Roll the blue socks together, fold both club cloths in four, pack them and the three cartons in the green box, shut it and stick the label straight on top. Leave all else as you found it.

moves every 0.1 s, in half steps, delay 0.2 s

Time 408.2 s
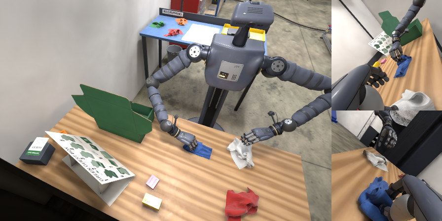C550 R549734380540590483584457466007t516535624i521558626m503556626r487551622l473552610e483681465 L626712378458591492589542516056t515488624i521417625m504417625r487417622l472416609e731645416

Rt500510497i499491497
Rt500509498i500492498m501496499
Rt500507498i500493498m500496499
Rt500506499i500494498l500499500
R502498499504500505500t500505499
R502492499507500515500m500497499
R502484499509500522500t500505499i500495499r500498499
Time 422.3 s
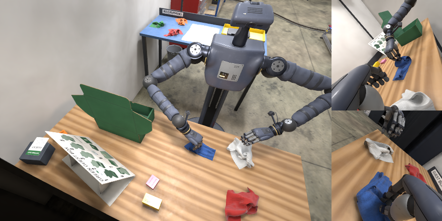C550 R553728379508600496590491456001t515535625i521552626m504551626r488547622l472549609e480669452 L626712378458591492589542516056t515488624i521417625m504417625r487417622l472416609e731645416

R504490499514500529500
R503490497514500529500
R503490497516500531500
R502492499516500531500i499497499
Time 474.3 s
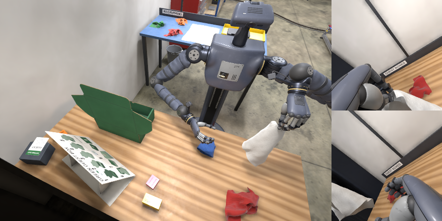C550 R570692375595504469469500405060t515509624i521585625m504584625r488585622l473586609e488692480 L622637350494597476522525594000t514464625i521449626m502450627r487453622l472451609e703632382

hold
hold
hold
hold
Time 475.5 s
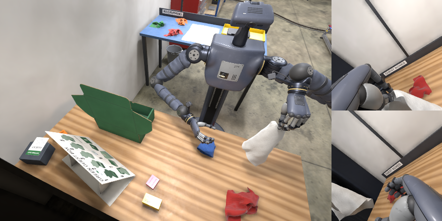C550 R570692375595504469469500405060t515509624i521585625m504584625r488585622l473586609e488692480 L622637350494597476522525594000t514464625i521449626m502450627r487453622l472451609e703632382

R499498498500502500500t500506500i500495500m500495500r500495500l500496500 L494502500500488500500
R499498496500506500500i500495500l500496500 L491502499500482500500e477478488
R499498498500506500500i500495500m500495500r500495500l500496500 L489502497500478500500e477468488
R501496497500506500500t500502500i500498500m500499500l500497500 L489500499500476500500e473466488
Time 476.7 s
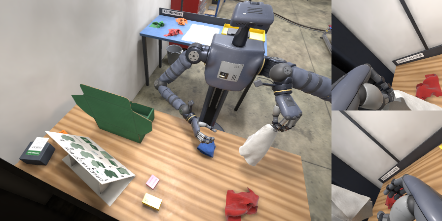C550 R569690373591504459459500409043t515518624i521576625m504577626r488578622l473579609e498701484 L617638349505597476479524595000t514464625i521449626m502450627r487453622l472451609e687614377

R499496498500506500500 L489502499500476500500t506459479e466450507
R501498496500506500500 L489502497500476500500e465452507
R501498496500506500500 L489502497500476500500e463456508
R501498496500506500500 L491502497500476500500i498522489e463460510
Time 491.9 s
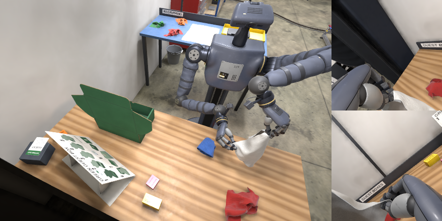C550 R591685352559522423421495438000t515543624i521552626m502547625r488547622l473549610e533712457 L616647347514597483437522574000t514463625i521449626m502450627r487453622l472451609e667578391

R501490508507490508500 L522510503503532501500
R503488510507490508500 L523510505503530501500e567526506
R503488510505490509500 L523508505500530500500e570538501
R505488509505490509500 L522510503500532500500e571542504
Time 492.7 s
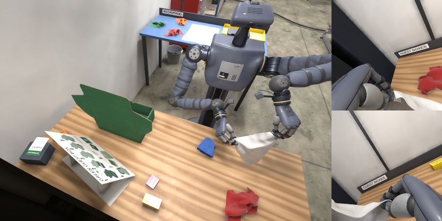C550 R593681357567537436433491426000t515544624i521552626m502547625r488547622l473549610e522706450 L627652348504598479481521596000t514463625i521449626m502450627r487453622l472451609e700593394

R505484509506490511500 L522508503501532502500e567558525
R507486508505490509500 L524510503501532502500e565568525
R507486508505490509500 L524510503500530500500e557564528
R507484508503490510500 L524510503500530500500e552554536
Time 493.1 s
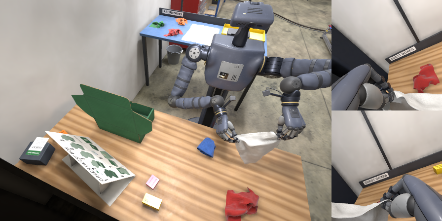C550 R594678360568545442440490421000t515544624i521553626m502547625r488547622l473549610e520703445 L631654349499598480505521598000t515462625i521449626m502450627r487453622l472451609e714605400

R509484508503490510500 L522510503502532499500
R511482507503490510500 L522510503502532499500
R514480506503490510500e494476468 L522510503502530499500
R516482505504490511500 L522510503502532499500
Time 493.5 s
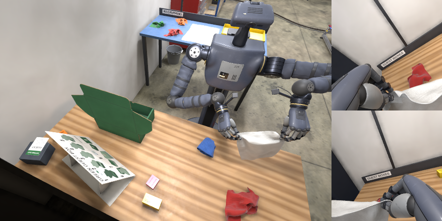C550 R596675361569551449447488416000t515545624i521553626m502547625r488547622l473549610e518699440 L636657350495598481528520594000t515462625i521449626m502450627r487453622l472451609e725617408

R516480505504490511500 L521510501502532499500
R514480506503490510500 L521510501500532500500
R514480506501490510500 L522510503500532500500
R516480505501490510500 L522510503502532499500
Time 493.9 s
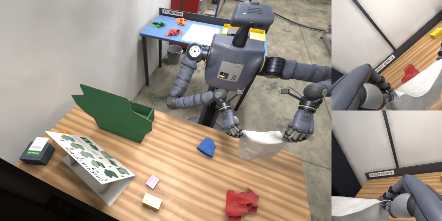C550 R600671363568558455454486412000t515545624i521553626m502547625r488547622l473549610e518694433 L641659350491598484550519585000t515462625i521449626m502450627r487453622l472451609e730627415

R516482505504490511500 L524508503502530499500
R516482505504490511500 L523510501500530500500
R516480505501490510500 L521510501500532500500
R516480505501490510500 L520510502500532500500
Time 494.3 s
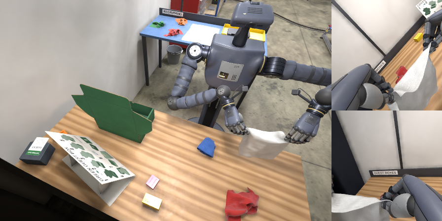C550 R603668364566564461462484409000t515545623i521553626m502547625r488547622l473549610e520689427 L646661351487598487569518571000t515462625i521448626m502450627r487453622l472451609e733634420

R512484505502494508500i497475488 L516508503499526498500
R509490503502496506500 L513504502499518498500
R505494503501496504500 L506502500
L500502500502502499500
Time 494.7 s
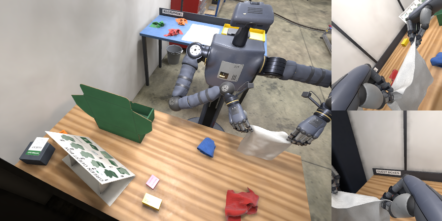C550 R606664366564569466469483407000t515546623i522553627m502547625r488547622l473549610e522685423 L650663352485598490582518554000t515462625i521448626m502450627r487453622l472451609e734636422

hold
hold
hold
hold
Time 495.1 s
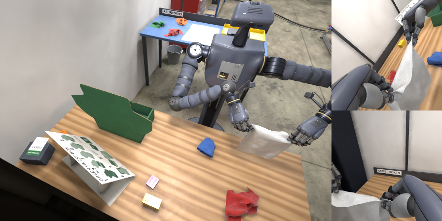C550 R607664366563570467470483406000t515546623i522553627m502547625r488547622l473549610e522684422 L650663352485598491583517553000t515462625i521448626m502450627r487453622l472451609e734635422

hold
hold
hold
hold
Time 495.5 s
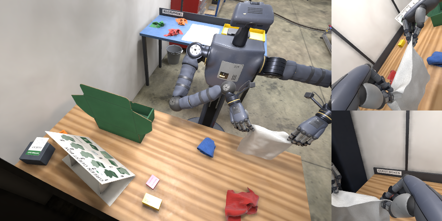C550 R607664366563570467470483406000t515546623i522553627m502547625r488547622l473549610e522684422 L650663352485598491583517553000t515462625i521448626m502450627r487453622l472451609e734635422

hold
hold
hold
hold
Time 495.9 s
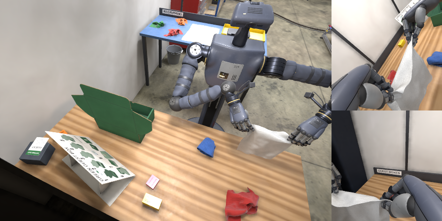C550 R607664366563570467470483406000t515546623i522553627m502547625r488547622l473549610e522684422 L650663352485598491583517553000t515462625i521448626m502450627r487453622l472451609e734635422

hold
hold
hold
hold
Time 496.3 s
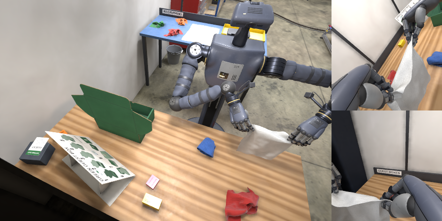C550 R607664366563570467470483406000t515546623i522553627m502547625r488547622l473549610e522684422 L650663352485598491583517553000t515462625i521448626m502450627r487453622l472451609e734635422

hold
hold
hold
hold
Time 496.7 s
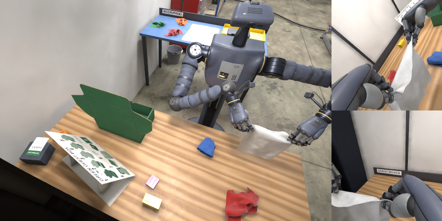C550 R607664366563570467470483406000t515546623i522553627m502547625r488547622l473549610e522684422 L650663352485598491583517553000t515462625i521448626m502450627r487453622l472451609e734635422

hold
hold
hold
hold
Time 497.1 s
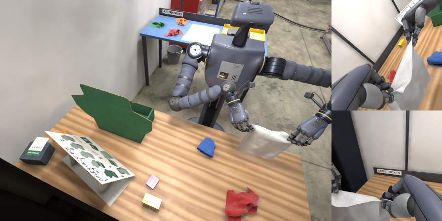C550 R607664366563570467470483406000t515546623i522553627m502547625r488547622l473549610e522684422 L650663352485598491583517553000t515462625i521448626m502450627r487453622l472451609e734635422

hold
R503506503 L504508505
R506514506 L507518508
R512520511501498502500 L510528511
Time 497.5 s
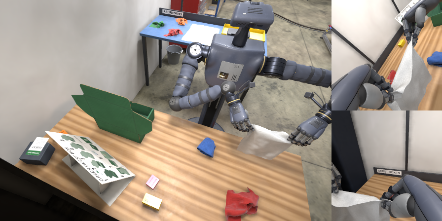C550 R607664366563570467470483406000t515546623i522553627m502547625r488547622l473549610e522685423 L650663352485598491583517553000t515462625i521448626m502450627r487453622l472451609e734636422

R514526512501496504500 L513534515
R514528512501496504500e500506506 L516538516
R514528512501498504500e500506506 L515538514
R514528512501498504500 L513538515
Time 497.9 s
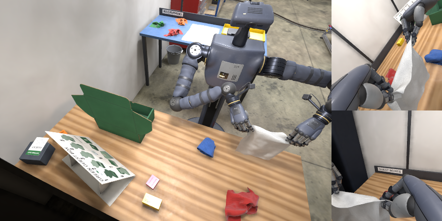C550 R609669368563571469472483405000t515546623i522553627m502547625r488547622l473549610e522687424 L653670354485598491583517553000t515462625i521448626m502450627r487453622l472451609e735641427

R515530514501496504500 L514540517
R515530514501496504500 L514538517
R514528512501498504500 L513538515e504510524
R514528512501498504500 L513538515e504510526
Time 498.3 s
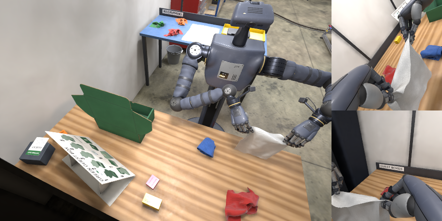C550 R613676371561573471475483405000t515546623i522553627m502547625r488547622l473549610e523689426 L656679358485598491583517553000t515461625i521448626m502450627r487453622l472451609e736645433

R512528511501496504500 L514538512e504508524
R506530500501496504500 L507538502e502494508
R498534488503498503500 L499540492e501480491
R491534478503498503500 L492534482501500497500e496472470
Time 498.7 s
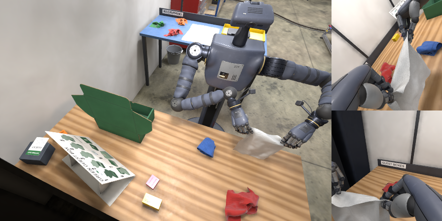C550 R616682373560575472478483404000t515546623i523554627m502547625r488547622l473549610e524691428 L659688360485598491583517553000t515461625i521448626m502450627r487453622l472451609e737646437

R487530473503498503500 L486530475e493474458
R484528471503498503500 L484528471e492476456
R484528469501498504500 L485526473499500498500
R484528469501498504500 L485526473
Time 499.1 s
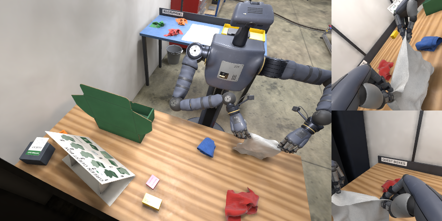C550 R614688369558577475479484403000t515546623i523554627m502547625r488547622l473549610e522692429 L658694357486599492583516553000t515461625i521448626m502450627r487453622l472451609e736642432

R484528471 L485526473499500498500
R484528471503500503500 L485526473501500497500
R484530469503500503500e491490497 L487526473
R486528469503498503500t504531482 L487526473
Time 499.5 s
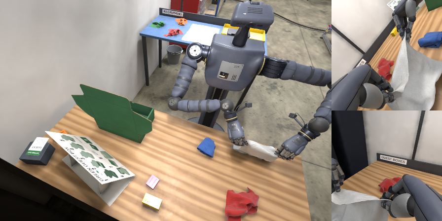C550 R610696362556579477481485403000t516546623i523554627m502547625r488547622l473549610e519691430 L654701350488599492584515553000t515461625i521448626m502450627r487453622l472451609e733636420

R486528471503498503500 L487528473501500497500e483496461
R484528471501498504500e499502498 L485528473e481502462
R484528469501498504500e497494499 L485526473
R486528471503500503500e497490497 L485526473
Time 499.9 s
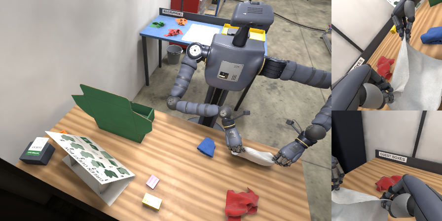C550 R607702355555581479482487402000t515546623i523554627m502547625r488547622l473549610e518690429 L651708344489599493584513553000t515461625i521448626m502450627r487453622l472451609e729635411

R484528471503500503500 L485526473499500498500
R486528471 L487526473501500497500
R486528469501498504500 L487526473
R486528471 L485528473
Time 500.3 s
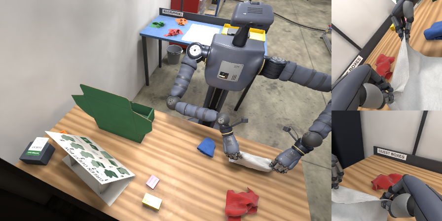C550 R604708349553583481483488402000t516546623i523554627m502547625r488547622l473549610e517689428 L648713339490599493584512553000t515461625i521448626m502450627r487453622l472451609e725635404

R484528471503498503500 L485526473499500498500
R484528471503500503500 L485526473501500497500
R484528469503500503500 L487526473
R484528469503498503500 L487528473
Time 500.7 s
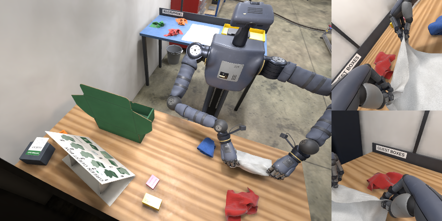C550 R600715342551585484485490402000t516546623i523554627m502547625r488547622l473549610e519687426 L645719332491599494584511553000t515461625i521448626m502450627r487453622l472451609e718637395

R486526471501498504500 L487526473499500498500
R489522478 L489520478
R491516484501500502500 L491514486
L496508495
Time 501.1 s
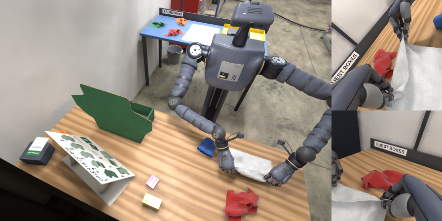C550 R597722335549586485486491401000t516546623i523554627m502547625r488547622l473549610e520686425 L642725326492600495584509553000t515461625i521448626m502450627r487453622l472451609e712640390

hold
R501500502 L500498500
hold
hold
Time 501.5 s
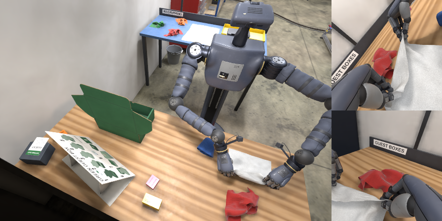C550 R596723334549586486486491401000t516546623i523554627m502547625r488547622l473549610e521686424 L641727324492600495584509553000t515461625i521448626m502450627r487453622l472451609e711641389

hold
hold
R502498508499500503500e496496499 L502498506
R505496515497500503500 L504496511
R507492523494500502500 L506494517499500503500
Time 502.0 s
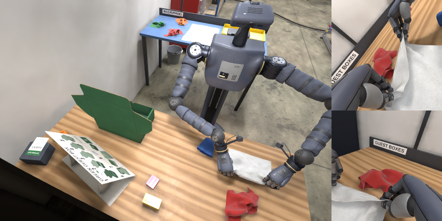C550 R597723334548587485487491401000t516546623i523554627m502547625r488547622l473549610e520686424 L641727325492600495584509553000t515461625i521448626m502450627r487453622l472451609e712641389

R510492530492500502500 L507492523
R511492534492500502500 L508492525499500503500
R511492534492500502500 L508492525499500504500
R511494534491500505500 L508492525499500503500
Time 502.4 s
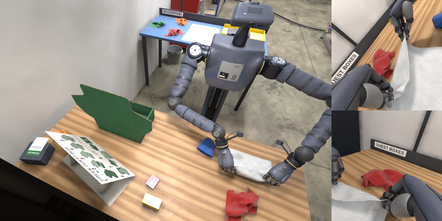C550 R599721340546586481487485402000t515546623i523554627m502547625r488547622l473549610e519689428 L642725329491599494584511553000t515461625i521448626m502450627r487453622l472451609e715640393

R511494534491500505500 L508494525497500503500
R511498534491502505500e497514516 L507498523
R511504534491502505500 L507502523499500503500
R513508534491500505500 L507506521
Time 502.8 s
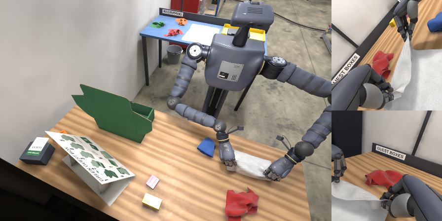C550 R601720348543587474486478403000t515546623i523554627m502547625r488547622l473549610e518693432 L644724334488599492584514553000t515461625i521448626m502450627r487453622l472451609e719639397

R510510532492500507500 L507508521501500502500
R510512532492502507500 L507508521499500503500
R511512534492502507500 L505508522
R513512534491500505500 L507508521499500503500
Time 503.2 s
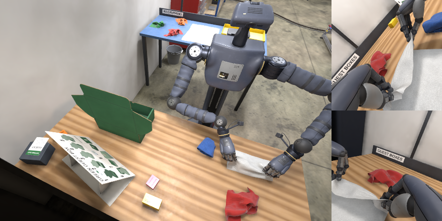C550 R603722355539586468487471405000t515546623i523554627m502547625r488547622l473549610e519697437 L646726339487599491583516553000t515461625i521448626m502450627r487453622l472451609e722640400

R510512532491502505500 L506508519
R510516530494502506500 L506512519
R512518530494502508500e509512516 L507514521
R511518528492502509500e509512516 L506516519
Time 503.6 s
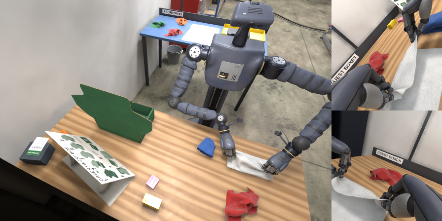C550 R605725362535586462487465407000t515546623i523554627m502547625r488547622l473549610e521702442 L647728343485598491583517553000t515461625i521448626m502450627r487453622l472451609e724641403

R511518528492502507500e511516520 L506516519
R509516522493502504500e509514516 L505512515
R507510517495502504500 L503508510
R502504508 L502504506
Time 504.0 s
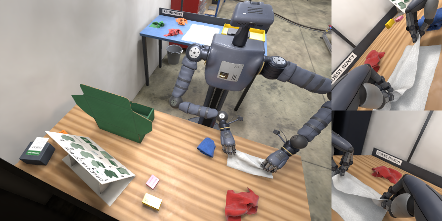C550 R607729367529585457488459410000t515546623i523553627m502547625r488547622l473549610e523705446 L649731347485598490583517553000t515461625i521448626m502450627r487453622l472451609e725641405

R501502504
L500500500
R500500500
R500500500
R501502502501500502500 L500500500501500497500
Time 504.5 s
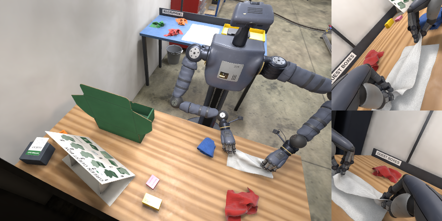C550 R608730368528585456487458410000t515546623i523553627m502547625r488547622l473549610e524705447 L649732348485598491583517553000t515461625i521448626m502450627r487453622l472451609e725641405

R501506504499500503500 L501502502504500494500
R502508508497502505500 L499502503506502492500
R503510510496502506500 L498504501507502489500
R505510509496502506500 L500504500508500487500
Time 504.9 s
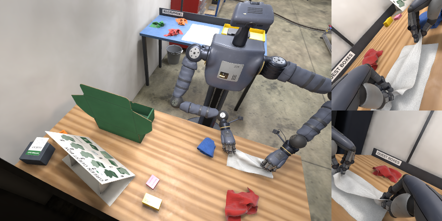C550 R608731369527585455488457410000t515546623i523553627m502547625r488547622l473549610e524705447 L649732348488599493584514553000t515461625i521448626m502450627r487453622l472451609e725640404

R505510509496504506500 L502504499508498487500
R503510510497504505500 L500502500505500490500
R502506508 L500502500504500492500
R501502502499500503500 L501500502503500495500
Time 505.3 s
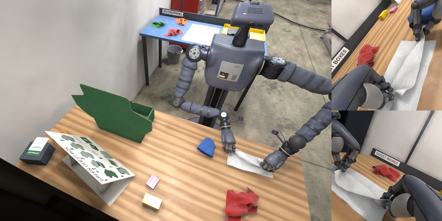C550 R609733371522585452488454412000t515546623i523553627m502547625r488547622l473549610e527708449 L649733348498600499585502553000t515461625i521448626m502450627r487453622l472451609e722638400

hold
R500500500 L500500500
hold
Ri496476489r500501500 Lt505462480i497523489m503513493
Rt503518490i497486494m502498497r500504500l499505501 Lt503475488i499512495m502503496r499492501l498493501
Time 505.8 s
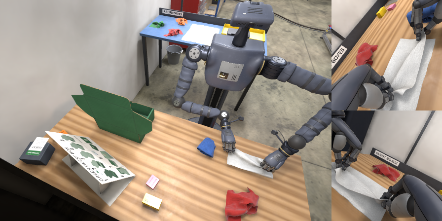C550 R609734371521585452488453412000t515546623i523553627m502547625r488547622l473549610e527708449 L650733348500600500585500553000t515461625i521448626m502450627r487453622l472451609e721638400

Rt500492500i499507500m501514500r498518501l497519501 Lt500503498i500490500m501486499r499481501l496481502
Rt500479501i499518499m501521500r498523501l499522500 Lt499522500i499478501m500475499r500471500l500471500
Rt499470502i499519498m500524500r500522500l501521499 Lt499528500i499473499m501472500r500479500l502476499
Rt499475501i499517498m501518500 Li499480498m501482499r501490499l503485498
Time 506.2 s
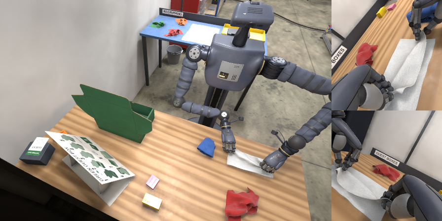C550 R609734371521585452488453412002t516541623i521560626m503557625r486561623l471564611e527708449 L650733348500600500585500553009t515464624i522440626m504438626r486436623l469434611e721638399

Rt500488500i500507499m501509500r502507499l501507499 Lt500510499i500491498r501493499l502493499
Rt500498500i500502500 Lt500502500
hold
hold
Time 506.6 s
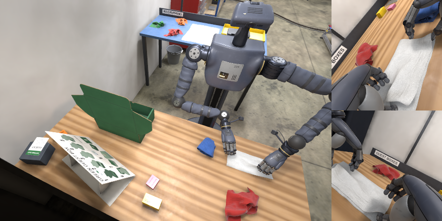C550 R609734371521585452488453412042t515518624i521575625m504574625r488574622l472576609e527708449 L650733348500600500585500553051t515487624i521421625m504420625r488422622l472418609e721638399

Lt500499500
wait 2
R502500506 L501500502e504508507
R502498514 L501502502500502500500e504512507
R505498522 L501504502500504500500e504508505
